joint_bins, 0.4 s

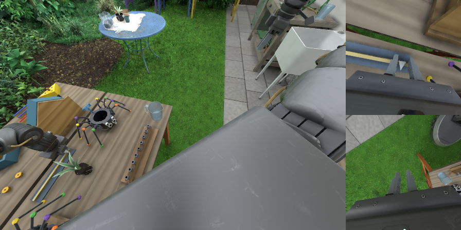R joints -15 129 -17 77 -54 49 -119, 395 -704 426, 12 7 -99, -54 84 0, 16. L joints 82 35 -125 76 -51 -19 1, 599 419 42, 25 27 -93, 73 -68 0, 28. Torso joints 835. Base. Camera 110 -36 717, 46 -28 -84, -51 -86 0

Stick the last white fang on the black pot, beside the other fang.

128 128 128 128 128 128 128 37 126 127 128 126 129 128 127 65 128 128 128 128
